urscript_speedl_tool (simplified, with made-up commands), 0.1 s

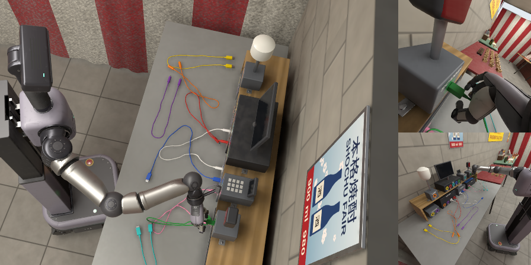R 139 1595 356, 39 91 -10, -20 -2 -98, 17, tips 13 19 90, 14 60 91, 5 37 62, -8 34 55. Base. Camera 1816, 6 91 42, 100 -7 0

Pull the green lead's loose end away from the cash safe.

speedl(in_tool([0.000, 0.000, 0.000, 0.00, 0.00, 0.00]), a=5)
rq_move(203)
set_thumb([0.000, 0.000, 0.000])
set_index([0.000, 0.000, 0.000])
set_middle([0.000, 0.000, 0.000])
set_ring([0.000, 0.000, 0.000])
set_base([0.000, 0.000, 0.00])
